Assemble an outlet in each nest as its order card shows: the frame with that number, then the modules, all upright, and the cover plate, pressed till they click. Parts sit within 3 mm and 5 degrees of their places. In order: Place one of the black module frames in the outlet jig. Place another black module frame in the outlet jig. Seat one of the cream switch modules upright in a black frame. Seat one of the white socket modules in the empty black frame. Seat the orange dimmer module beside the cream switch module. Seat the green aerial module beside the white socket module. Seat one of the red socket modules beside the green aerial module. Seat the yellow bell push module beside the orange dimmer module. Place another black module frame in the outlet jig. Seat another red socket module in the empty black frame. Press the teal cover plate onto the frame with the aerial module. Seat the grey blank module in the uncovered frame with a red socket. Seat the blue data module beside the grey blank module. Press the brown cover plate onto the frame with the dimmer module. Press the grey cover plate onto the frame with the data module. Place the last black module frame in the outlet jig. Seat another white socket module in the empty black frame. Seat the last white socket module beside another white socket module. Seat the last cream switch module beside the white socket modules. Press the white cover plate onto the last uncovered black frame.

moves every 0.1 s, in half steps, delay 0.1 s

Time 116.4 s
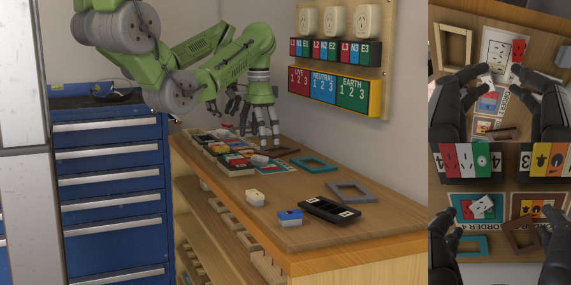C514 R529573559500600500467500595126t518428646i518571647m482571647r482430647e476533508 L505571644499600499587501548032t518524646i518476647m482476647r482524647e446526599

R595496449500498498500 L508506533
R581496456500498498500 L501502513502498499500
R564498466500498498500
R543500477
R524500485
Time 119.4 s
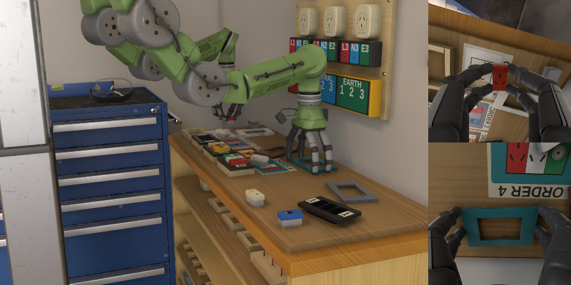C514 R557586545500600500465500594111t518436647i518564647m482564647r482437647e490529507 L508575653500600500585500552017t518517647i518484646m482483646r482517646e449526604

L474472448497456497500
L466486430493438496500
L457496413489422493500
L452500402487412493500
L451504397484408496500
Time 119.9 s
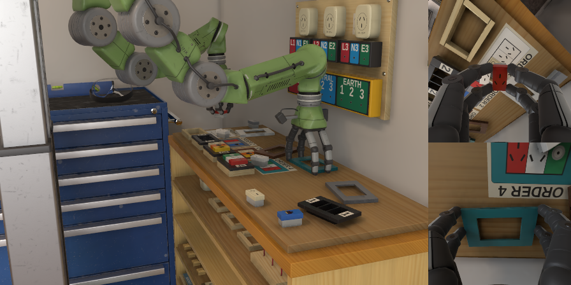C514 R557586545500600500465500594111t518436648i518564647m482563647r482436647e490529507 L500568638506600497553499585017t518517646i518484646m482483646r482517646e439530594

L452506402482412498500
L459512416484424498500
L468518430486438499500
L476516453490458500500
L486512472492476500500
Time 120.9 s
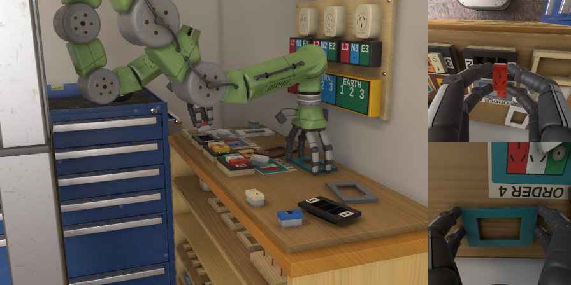C514 R557586545500600500465500594111t518436648i518564647m482563647r482436647e490529507 L488572611515598490470514595017t518517646i518484646m482483646r482517646e418538578

L499518498500500498500
L500518498
L502514499
L502510499
L499506498
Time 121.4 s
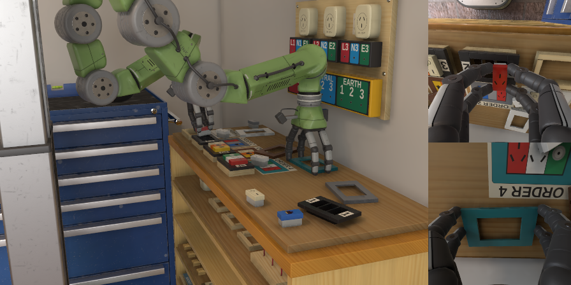C514 R557586545500600500465500594111t518436648i518564647m482563647r482436647e490529507 L488576611516598490470514595017t518517646i518484646m482483646r482517646e417539577

L494504501
L491502502501500502500
L496502499507500512500
L503502495514500520500
L508502494515500522500
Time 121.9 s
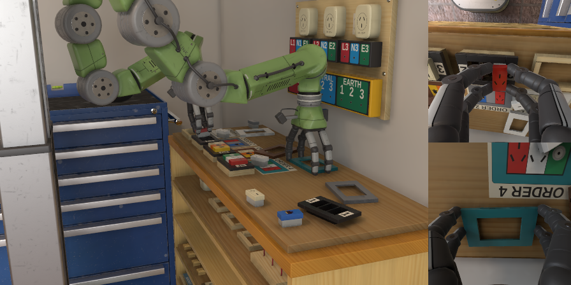C514 R557586545500600500465500594111t518436648i518564647m482563647r482436647e490529507 L488577611510599494470509595017t518517646i518484646m482483646r482517646e417539577

L508502494514500520500
hold
L500500498500500500500t500493497i500510496m500509497r500490496
Lt500498499i500503499m500503499r500497499
Lt500501500i500499500m500499500r500501500
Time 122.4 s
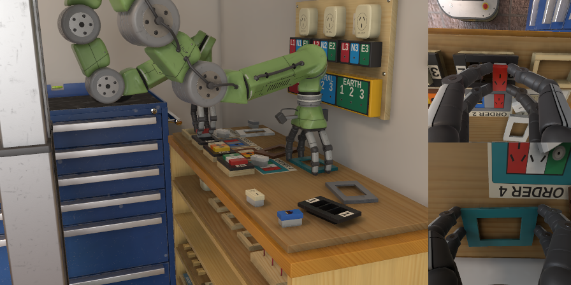C514 R557586545500600500465500594111t518436648i518564647m482563647r482436647e490529507 L488578611500600501469499595018t518517646i518484646m482483646r482517646e421538580

Lt500501500i500499500m500499500r500501500
L500502498t500502500i500498500m500498500r500502500
Lt500502500i500498500m500498500r500502500
L498500500t500502500i500498500m500498500r500502500
Li500498500r500502500
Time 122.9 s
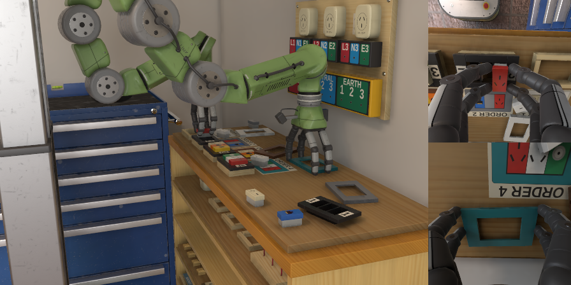C514 R557586545500600500465500594111t518436648i518563647m482563647r482436647e490529507 L489578610500600500469500595023t518520646i518481646m482480646r482520647e421538580

Li500498500m500499500
hold
Lm500499500
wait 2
L500484498
L502472499t500497500i500503500m500502500r500497500
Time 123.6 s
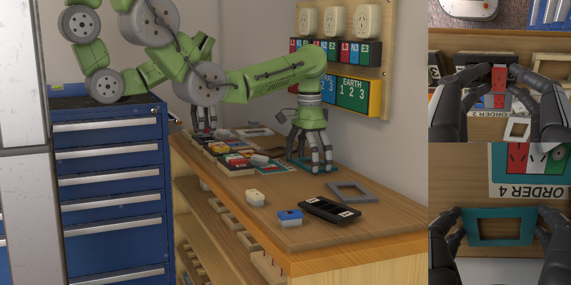C514 R557586545500600500465500594111t518436648i518563647m482563647r482436647e490529507 L489578611500600500469500595026t518521647i518479647m482479646r482521647e421538580

L504476501t500495500i500505500m500504500r500495500
Re500502500 L504488501r500495500e507486504
L506494501t500495500i500505500m500504500r500495500e509488504
Re500502500 L508496502t500495500i500505500m500504500r500495500e509492504
L510496502t500495500i500505500m500504500r500495500
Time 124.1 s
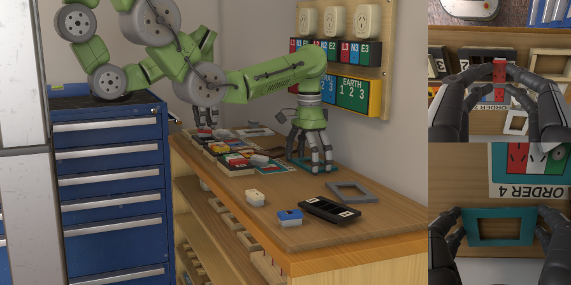C514 R557586545500600500465500594111t518436648i518563647m482563647r482436647e490529507 L490573611500600500469500595015t518515646i518484647m482483646r482516647e423535581

L508498502500502500500t500495500i500505500m500504500r500495500
L510500502t500495500i500505500m500504500r500495500
L508502502t500495500i500505500m500504500r500495500
L504502499t500495500i500505500m500504500r500495500
L500502498t500496500i500505500m500504500r500495500
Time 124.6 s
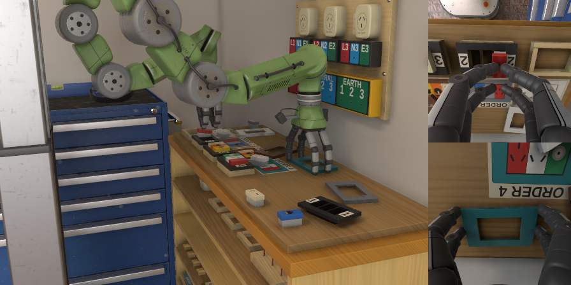C514 R557586545500600500465500594111t518436648i518563647m482563647r482436647e490529507 L493574612500600500470500595000t518507647i518491647m482489646r482509647e426535582

L498506500i500504500m500504500r500496500
L498512500m500504501
L498520500m500505500
L496528499t500496498i500507497m500505498r500494497
L494530499t500492497i500511495m500509495r500489495
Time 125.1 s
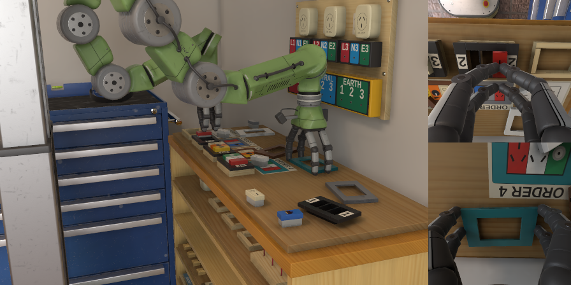C514 R557586545500600500465500594111t518436648i518563647m482563647r482436647e490529507 L493576612500600500470500595000t518506647i518493647m482493648r482506648e425536582

L494538499t500488495i500515493m500513493r500484492
L494534499
L493538496
hold
hold
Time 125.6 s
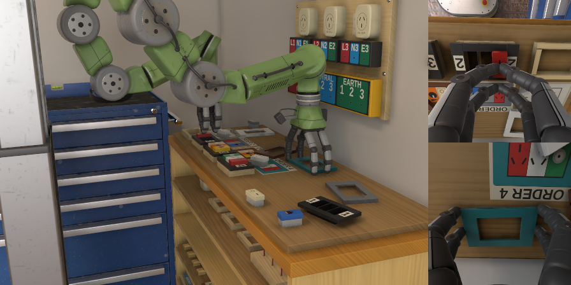C514 R556586545500600500465500594111t518436648i518563647m482563647r482436647e490529508 L493578612500600501470499595000t519505646i518494646m482493646r482504647e426536582

L494510499t500490496m500512494r500487493
R501498502 L498486500496498499500t500497498i500507497m500505496r500494496
R498488500 L506476508499490498500t500509500i500493500m500493499r500509499
R492478498 L514474520501480496500t500518500i500483500m500484500r500519500
R490458498 L524478537500464498500t500517501i500482501m500484501r500519501
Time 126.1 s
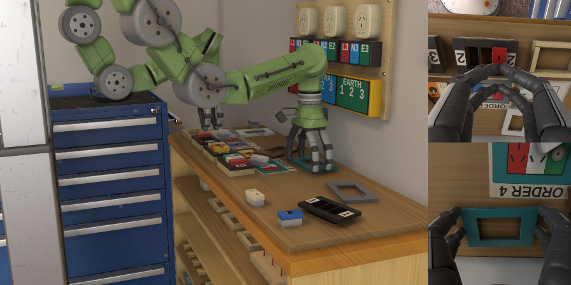C514 R557585545500600500465500594111t518436648i518563647m482563647r482436647e490529507 L494575613499600500466500594001t518509646i518492646m482491645r482507645e427536582

R490444498 L538482555500446500500i500487501
R482446498e503496503 L555488577500426500500t500504500e575484547
R468454496500500500500e481502493 L570496593500410498500
R442472494502502499500e459516484 L576498601502402499500
R418486490505502497500e437526472 L577498605502398499500
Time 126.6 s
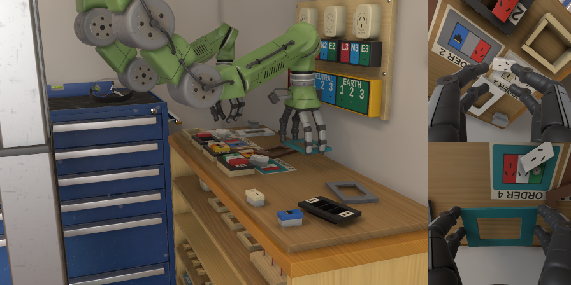C514 R551572544501600501465500594111t518436647i518563647m482563647r482436647e487530507 L508572632500600499416500555031t518524647i518477647m482476646r482524647e443532593

R394496486505502497500e418532464 L574496602502398499500
R380498485505504495500e406526454 L569494595502404499500
R376504484505504495500 L560496583502418499500
R382508486505502497500 L550498566503434497500
R398516487504502499500 L535498543503454497500
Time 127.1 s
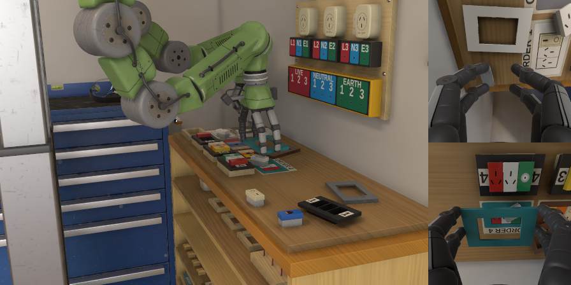C514 R523572542507600506468497595111t518436648i518563647m482563647r482436647e464537495 L527572658499600499404499473031t518524647i518476647m482476646r482524647e465522612

R418522488502502499500 L520500526502472499500
R443520490502502499500 L510500509502488499500
R465514493
R483508496 L499498498500500498500
hold
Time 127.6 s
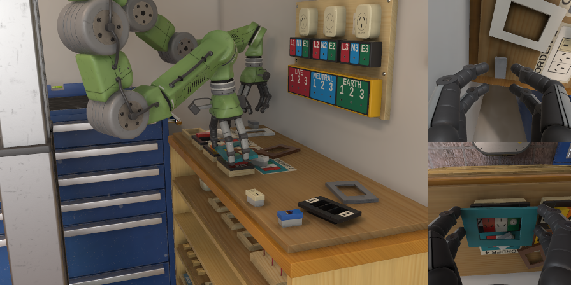C514 R506576540508599508469495595111t518436648i518563647m482563647r482436647e450540484 L531572663500600500410500456031t518524647i518476647m482476646r482524647e470516617

hold
hold
R500504502499500504500 L499508498
R500510502499500506500 L497516497
R498512500 L497520495500502500500
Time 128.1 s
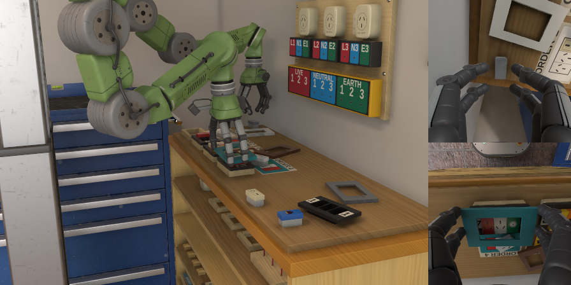C514 R506577540506600507469495595111t518436648i518563647m482563647r482436647e450540484 L531574663500600500410500456031t518524647i518476647m482476646r482524647e470516617

R496510499 L497522497
R498508500 L497522497
R499506498 L497522497500502500500
R500502500 L497518497
R503500505 L499514498t500497500i500503500m500502500r500497500
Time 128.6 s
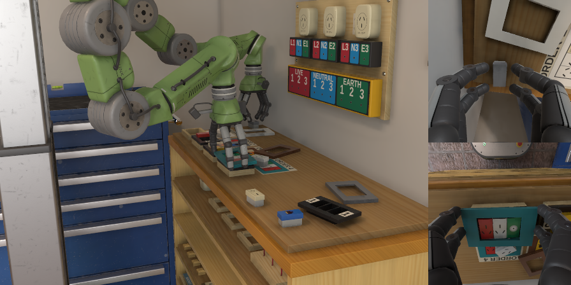C514 R506579540505600507469495595111t518436648i518563647m482563647r482436647e450540485 L531580663500600499409500458031t518524647i518476647m482476646r482524647e469517616

R503502505495500503500 L499508498t500495500i500506500m500505500r500495500
R501502502490500506500 L499504498r500495500
R500502500490500508500 Lt500495500i500506500m500505500r500495500
R499504498492500506500t500506501i500490502m500489502r500513502 Lt500495500i500506500m500505500r500495500
R499506498t500502501i500497501m500496501r500504501 Lt500498500i500503500m500505500r500495500
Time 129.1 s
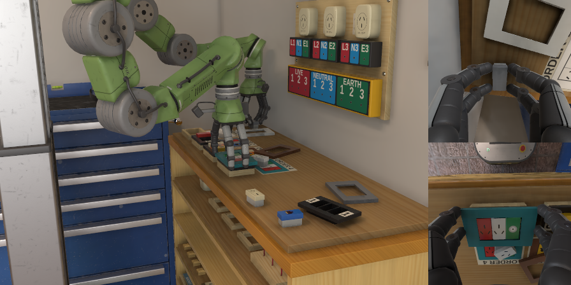C514 R507580541501600501469500595111t518436647i518563647m482563647r482436647e453540488 L531582663500600500409500458020t518518647i518482647m482481646r482519647e469517616

R497508497500500502500t500499500i500501500m500501500r500499500 L499498498m500501500r500498500
Rt500499500i500501500m500501500r500499500 Lt500495498i500508497m500505498r500494498
Rt500498500i500502500m500502500r500498500 Lt500491497i500513495m500510496r500489496
Rt500498500i500502500m500502500r500498500 Lt500490496i500515494m500514495r500486494
Rt500498500i500502500m500502500 Lm500513495
Rt500498500i500502500m500503500r500498500
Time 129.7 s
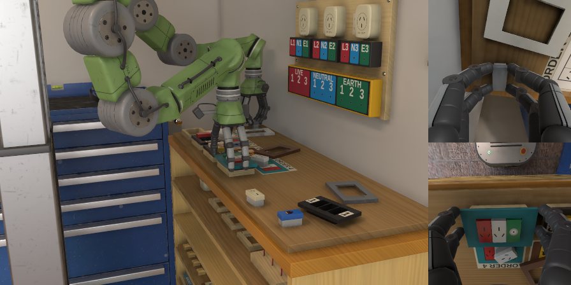C514 R506581541500600500469500595117t518433647i518566647m482566647r482433646e454540489 L531582663500600499409500458018t518517647i518484647m482483646r482517647e469517616

Rt500498500i500503500m500503500r500498501 Lr500488495
hold
Rt500499499r500499500
R499498498m500501500
R500488498
R500480498t500504500i500498500m500497500r500502500
R500484498t500509500i500493499m500491500r500508500
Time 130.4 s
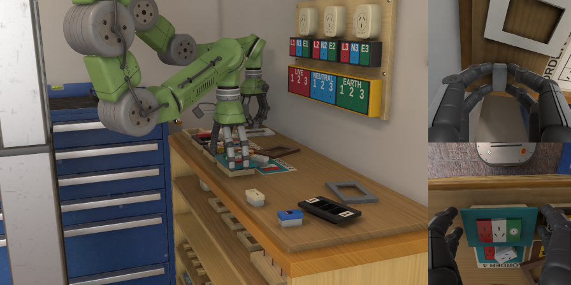C514 R507580541500600500469500595124t518430646i518570647m482570647r482430647e454539489 L531582663500600500409500458017t518517646i518484647m482483646r482517646e469517616

R502490499t500512500i500489499m500488500r500512500
R506494499t500510500i500489500m500489500r500511500
R506496499t500507500i500489500m500490500r500511500
R506498499t500504500i500495500m500495500r500505500
R506498499t500504500i500495500m500496500r500504500
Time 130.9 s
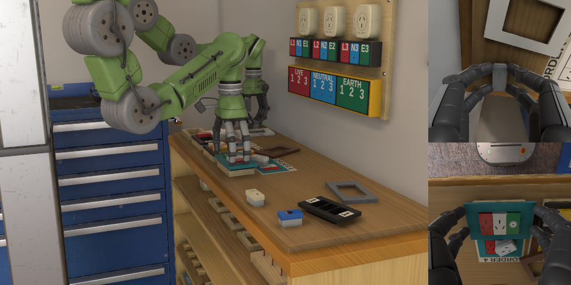C514 R508578541500600500469500595097t518444647i518557647m482556647r482443647e455539490 L531582663500600500409500458017t518517646i518484647m482483646r482517646e469517616

R506498501t500497500i500495500m500495500r500505500
R504500501t500497500i500498500m500498500r500502500
R504500499t500502500
R506500499t500505500i500495500m500495500r500505500
R504502499t500504500i500501500m500501500r500499500
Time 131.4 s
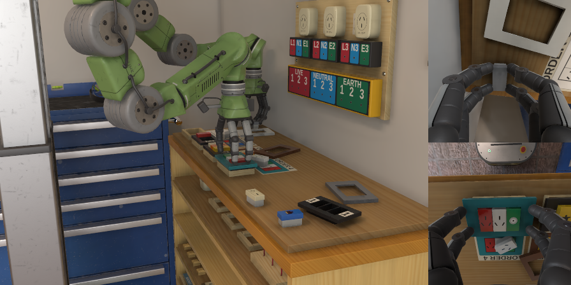C514 R510578542500600500469500595091t518444647i518551647m482551647r482449647e457539491 L531582663500600500409500458017t518517646i518484647m482483646r482517646e469517616

hold
R499504498
R497508497
R497512497
R495520495
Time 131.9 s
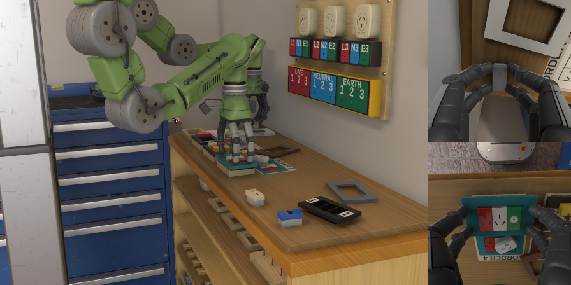C514 R510579542500600500469500595088t518448647i518551647m482551647r482448647e457539491 L531582663500600500409500458017t518517646i518484647m482483646r482517646e469517616

R496526493
R496532493m500502500
R494536492i500501501
R494536490i500502501m500503500
R494536490
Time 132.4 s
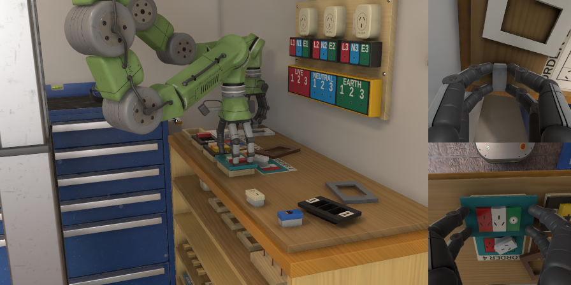C514 R510579542501600501469499595087t518447646i518551646m482550646r482447646e457539491 L530582663500600500409500458017t518517646i518484647m482483646r482517646e469517616

Ri500503501m500504500r500502501
Rt500501501m500504501r500502502
Rt500502501i500503502m500505501
R494532492 L502498500
R497510495i500504502r500502502 L500492500
R499486498t500504500i500498501m500499500r500505501 L499480498
R500476490t500508500i500491500m500490500r500509500 L497460497
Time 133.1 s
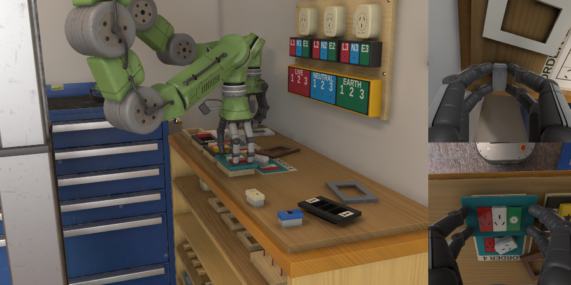C514 R510579542500600500469500595087t518449647i518552647m482553647r482448647e457539491 L530581663500600500409500458017t518517646i518484647m482483646r482517646e469517616

R501472478500502498500t500511499i500491499r500510499 L491444494502502500500
R506474452t500509500i500490500m500489500r500511500 L482442481502512499500
R513476429500502500500t500506500i500488500m500488500r500512500 L474452463502526499500
R521484406500504500500t500503500i500488500m500488500r500512500 L461468441504546499500
R527494389t500506500i500488500m500488500r500512500 L449486422506562501500
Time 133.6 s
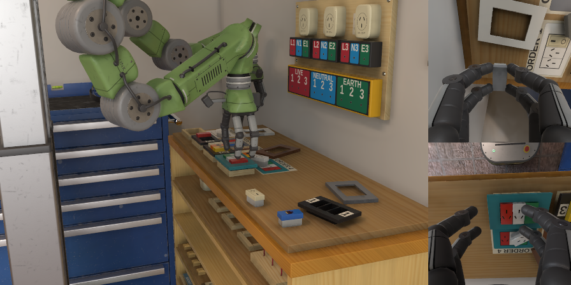C514 R513572531500600500471500596061t518461647i518538647m482538647r482463647e455537489 L527569658502600502404502470017t518517646i518484647m482483646r482517646e466520613

R532500378498504500500t500511500i500488500m500488500r500511500 L435498402508578502500
R532502376498504500500t500512500i500495500m500494500r500505500 L428500390510590502500
R530500376498504500500t500507500i500495500m500495500r500504500 L421502384511596505500
R528500375498504500500t500503499i500493498m500493498r500507498e494464501 L419504383513596507500e447520454
R530500376t500502500i500497500m500498500r500502500 L419506383512594509500
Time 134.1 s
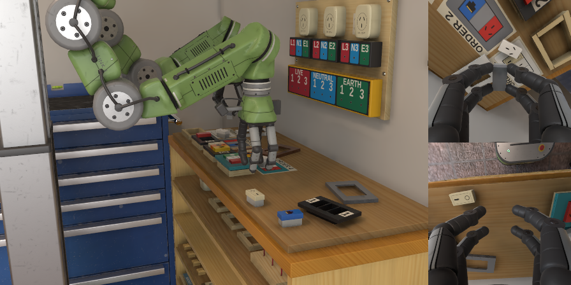C514 R521572499500600501474499597037t518473647i518526647m482525647r482475647e450535485 L508567631504599509411500546017t518517646i518484647m482483646r482517646e445533593

R532500378499504498500t500503499i500497499m500497499r500503499 L422512388513590507500
R534500379497504497500t500507498i500494498m500493498r500506498 L433520405512578509500
R530500384496504499500t500501500i500499500m500499500r500501500 L448522426508562508500
R527500399t500500501i500502501m500503501r500497501 L463520448504542507500
R521500421498502500500 L477514470503526505500
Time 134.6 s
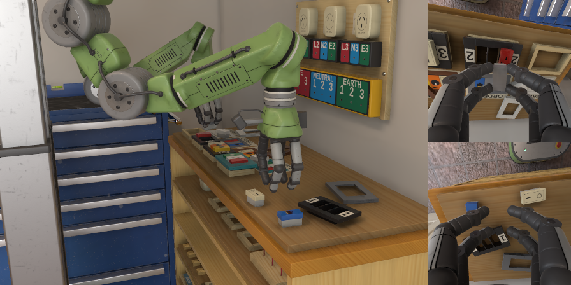C514 R529572467500600501478499597027t518477646i518520645m482519645r482480645e456530485 L491571606507598516461488591017t518517646i518484647m482483646r482516646e420539579

R515500446i500503501 L489508487501512502500
R508500467 L495504497500504502500
R501498486
R499498498
hold
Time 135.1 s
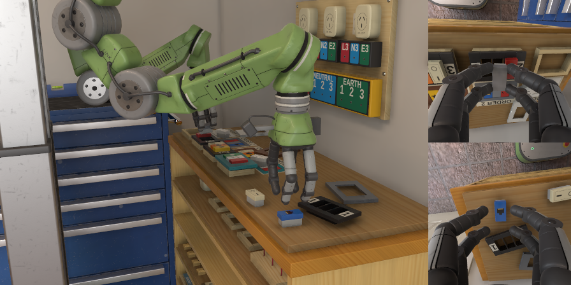C514 R532573456500600500478500598031t518476647i518523647m482524647r482476646e462529482 L490572604506598517470486594017t518517646i518484647m482483646r482516646e415538578

hold
hold
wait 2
R500500502
hold
hold
